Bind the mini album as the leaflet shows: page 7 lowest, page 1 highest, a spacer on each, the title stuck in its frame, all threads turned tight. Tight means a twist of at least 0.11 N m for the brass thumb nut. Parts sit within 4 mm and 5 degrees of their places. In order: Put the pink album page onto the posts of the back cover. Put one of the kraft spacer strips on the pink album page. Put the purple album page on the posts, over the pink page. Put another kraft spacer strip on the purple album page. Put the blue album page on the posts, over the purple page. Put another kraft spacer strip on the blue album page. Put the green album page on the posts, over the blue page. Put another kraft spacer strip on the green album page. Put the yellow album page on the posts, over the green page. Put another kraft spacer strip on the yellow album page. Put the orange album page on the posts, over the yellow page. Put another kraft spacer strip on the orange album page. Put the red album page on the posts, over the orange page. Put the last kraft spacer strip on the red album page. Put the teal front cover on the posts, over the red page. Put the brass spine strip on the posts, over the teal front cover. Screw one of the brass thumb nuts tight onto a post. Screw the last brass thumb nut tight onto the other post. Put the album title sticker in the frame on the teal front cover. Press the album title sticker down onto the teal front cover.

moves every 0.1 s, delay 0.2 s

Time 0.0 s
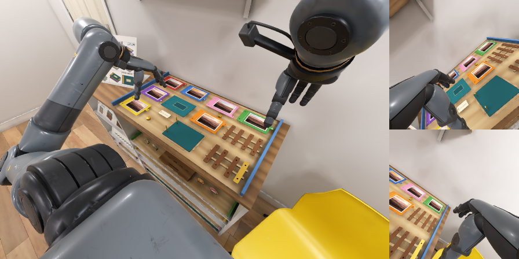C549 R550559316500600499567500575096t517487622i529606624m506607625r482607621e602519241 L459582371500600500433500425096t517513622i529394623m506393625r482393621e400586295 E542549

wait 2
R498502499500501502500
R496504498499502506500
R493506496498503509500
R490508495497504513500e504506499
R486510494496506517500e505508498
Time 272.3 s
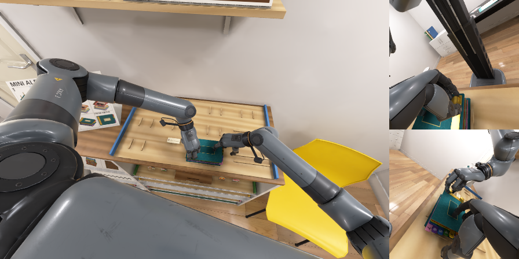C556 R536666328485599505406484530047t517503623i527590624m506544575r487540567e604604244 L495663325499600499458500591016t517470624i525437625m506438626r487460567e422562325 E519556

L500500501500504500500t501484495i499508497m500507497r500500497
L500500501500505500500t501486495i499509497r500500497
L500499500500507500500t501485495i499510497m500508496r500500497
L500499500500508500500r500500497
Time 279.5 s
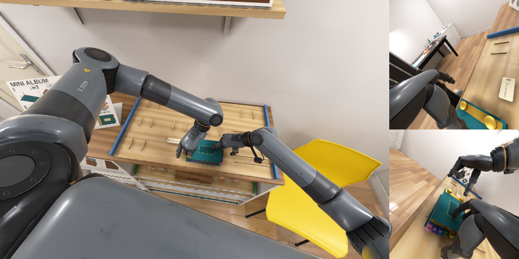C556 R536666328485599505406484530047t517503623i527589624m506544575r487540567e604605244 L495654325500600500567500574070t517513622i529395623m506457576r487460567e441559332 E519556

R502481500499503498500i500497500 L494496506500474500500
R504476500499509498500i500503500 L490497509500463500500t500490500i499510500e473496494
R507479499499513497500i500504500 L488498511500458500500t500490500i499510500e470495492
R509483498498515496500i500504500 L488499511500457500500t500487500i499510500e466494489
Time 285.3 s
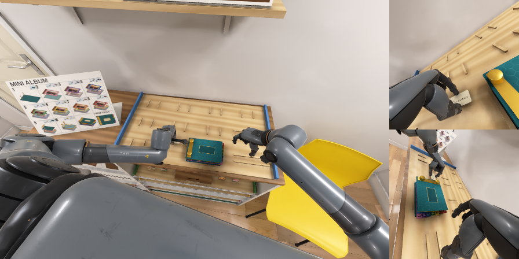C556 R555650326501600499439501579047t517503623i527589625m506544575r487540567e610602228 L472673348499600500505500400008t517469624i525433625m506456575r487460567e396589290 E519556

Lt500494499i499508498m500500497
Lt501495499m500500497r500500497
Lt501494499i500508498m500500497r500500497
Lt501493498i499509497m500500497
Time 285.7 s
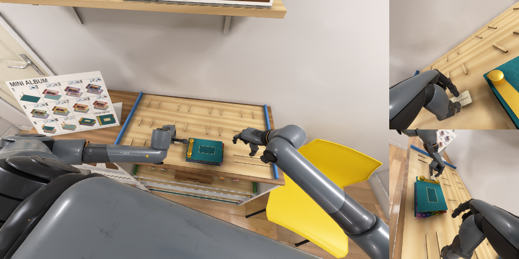C556 R555650325501600499439501579047t517503623i527589625m506544575r487540567e610602228 L472673348499600500505500400002t517465622i525438624m506456572r487460564e396589290 E519556

Li499510497m500500497r500500497
L500498499t501492497i499510496m500500497
L500494499m500500497r500499497
L500485500m500500497
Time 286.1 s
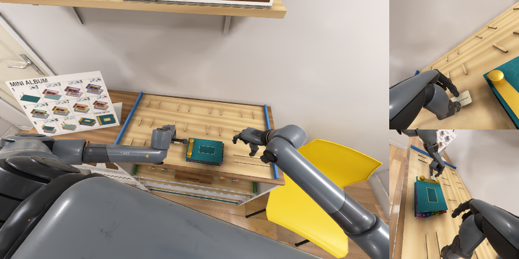C556 R555650325501600499439501579047t517503623i527589625m506544575r487540567e610602228 L472673348499600500505500400001t517465623i525438625m506456568r487460561e396589290 E519556

L502477499r500499498
L512470495m500499498r500499499e500491507
L525467490r500499499e506499510
L537477485e517515511
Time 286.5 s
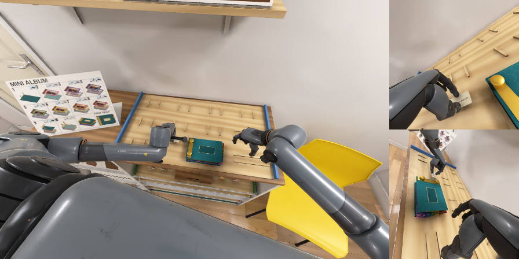C556 R555650325501600499439501579047t517503623i527589625m506544575r487540567e610602228 L472667348499600500505500400002t516466623i525439624m506456565r487459558e395586291 E519556

R501500500 L545490482e528528512
L549498480e535532512
L549500480e539531511
L548500480e542529509
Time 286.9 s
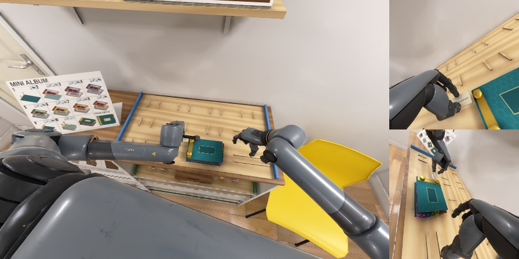C556 R555650326501600499439501579047t517503623i527589625m506544575r487540567e610602228 L487657342499600500506500400002t516466623i525439624m506455563r487458557e401592295 E519556

L547501480e543525507
L539504484e537519505
L527507489499499500500e527513502
L514508494
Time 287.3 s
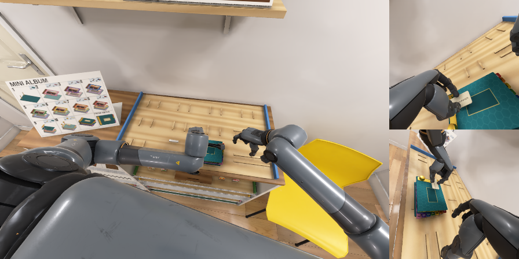C556 R555650326501600499439501579047t517503623i527589625m506544575r487540567e610602228 L508657333499600500506500400002t516466623i525439624m506455563r487458557e419604299 E519556

L505507498
L500505499
L499503500
hold
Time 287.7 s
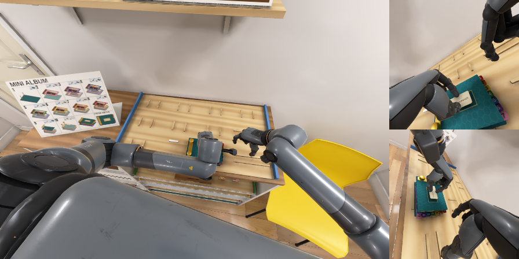C556 R555650326501600499439501579047t517503623i527589625m506544575r487540567e610602228 L516660330499600499506499400002t516466623i525439624m506455563r487458557e427608300 E519556

hold
hold
hold
L501500501500501501500
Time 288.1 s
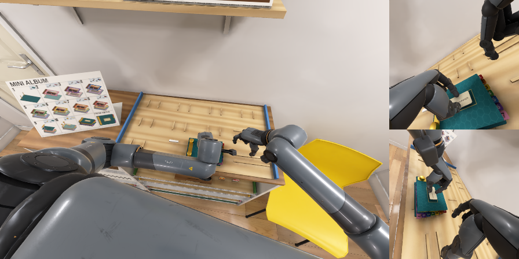C556 R555650326501600499439501579047t517503623i527589625m506544575r487540567e610602228 L515661330499600499506499400002t516466623i525439624m506455563r487458557e427608299 E519556

L501500502499502501500
L501501502
hold
L500502500
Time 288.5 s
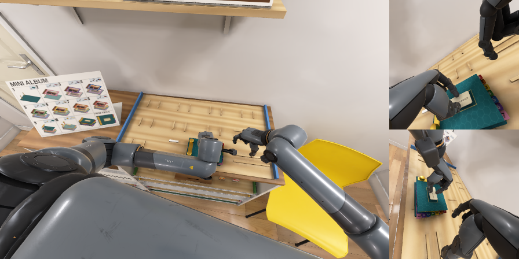C556 R555650326501600499439501579047t517503623i527589625m506544575r487540567e610602228 L516661330498600498505498400002t516466623i525439624m506455563r487458557e427608300 E519556

L500503500
L500505499
L500506499
L500504500
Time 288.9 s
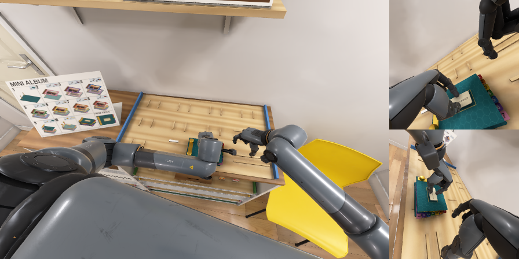C556 R555650326501600499439501579047t517503623i527589625m506544575r487540567e610602228 L516662331498600498505498400002t516466623i525439624m506455563r487458557e427608300 E519556

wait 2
Lr500499499
Lt501495498i499505498m500501502r500500502
Lt501502500i500499500m500500506r500501505
Lt501507501i501495501m500502508r500502509
Lt500508501i500494501m500501508r500502507
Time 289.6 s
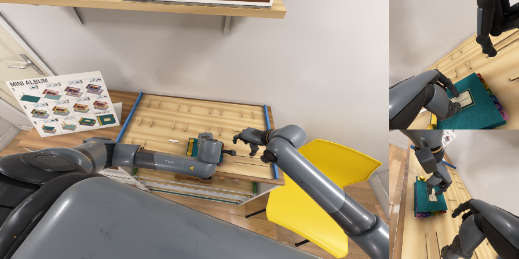C556 R555650326501600499439501579047t517503623i527589625m506544575r487540567e610602228 L516664330498600498505498400002t516466623i525439624m506455564r486457557e427608299 E519556

Lm500500506r500501505
hold
Lt500501500
Lm500500501
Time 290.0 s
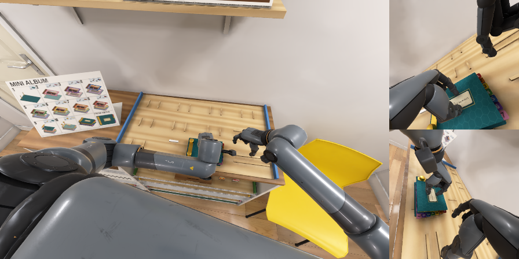C556 R555650326501600499439501579047t517503623i527589625m506544575r487540567e610602228 L516664330498600498505498400011t517473623i525434625m506457573r487460565e427608299 E519556

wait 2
L500496500
L499494498
L497495490
L496498484
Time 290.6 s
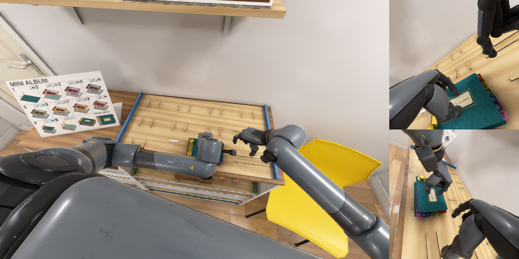C556 R555650326501600499439501579047t517503623i527589625m506544575r487540567e610602228 L516663330498600498505498400013t517474623i525433625m506456575r487460566e427608299 E519556

L497501488
L499504495
L500505499
L500505500
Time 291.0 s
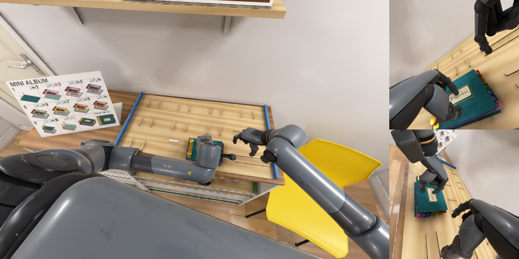C556 R555650326501600499439501579047t517503623i527589625m506544575r487540567e610602228 L515662326498600498505498400013t517474623i525433625m506456575r487460566e426609298 E519556

L500504500
hold
hold
hold
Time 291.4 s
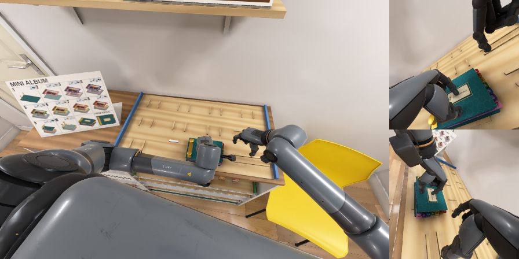C556 R555650326501600499439501579047t517503623i527589625m506544575r487540567e610602228 L515664326498600498505499400012t517474623i525434624m506456575r487460566e426609297 E519556

L500503500i500499501
L500504500
hold
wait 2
R501494500t500501498i500498496 L499498500t500502500i500495500e500497504
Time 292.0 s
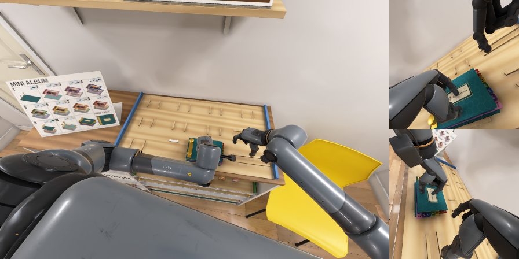C556 R555650326501600499439501579047t517503623i527589625m506544575r487540567e610602228 L515664326499600499505499400012t517474623i525434625m506456575r487460566e426609297 E519556

R505487500t501506493i500492489 L499489500t500508500i501488500
R520483498t500512485i499489485 L499471501t500510500i501487500
R536483495t500510493i500496498 L496456502i501492500
R546487492t500509498i499493500m500500498r500500498 L484457507i500498500e485486508
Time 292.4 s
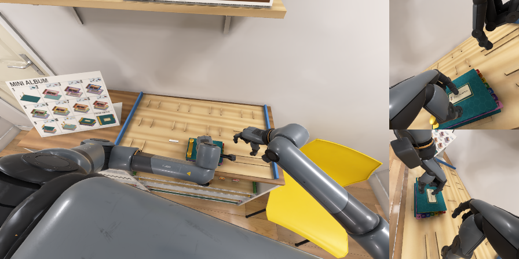C556 R556648325501600499439501579042t517505621i527585621m506544575r487540567e611601228 L515662326498600498505499400017t517476623i526430625m506456575r487460566e426608298 E519556

R550491493t500500497i500498496m500500501r500499500 L471466514i500501500
R549494494500500500500t500499499i500499498m500500501r501500500 L461479520
R547495494t501506498i500495499m500500499r500500499 L456490523
R538496495t500500497i500501498m500501500r500501501 L454495523e458469490
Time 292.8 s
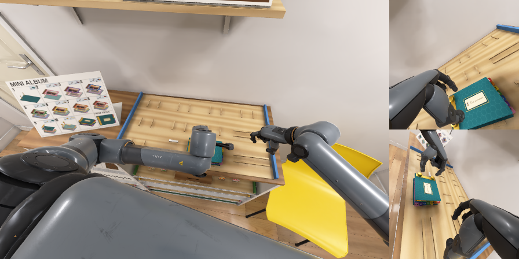C556 R574642323501600499439501579026t517517613i526575614m506544574r487540566e618591221 L508645329498600498505498400028t517484623i526422625m506456575r487460566e418603301 E519556

R528497496t500503499i500497497m500500499r500500499 L456495522e461465490
R515498497t500495498i501505498m500500501r500500501 L464495518
Rt499498498i500502498 L474497513
Rt500498498i500502499 L487499507500500501500
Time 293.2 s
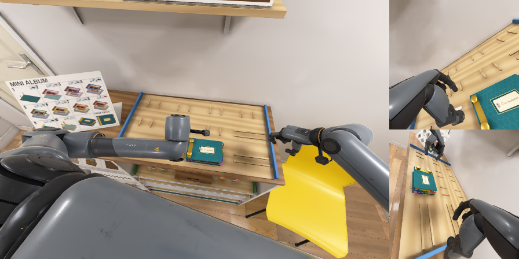C556 R591640321501600500439501579025t518518609i526575610m506544574r487540566e622584216 L489641339498600498505498400028t517484623i526423625m506456575r487460566e401590296 E519556

Ri500500499 L496499502
R500501501
hold
hold
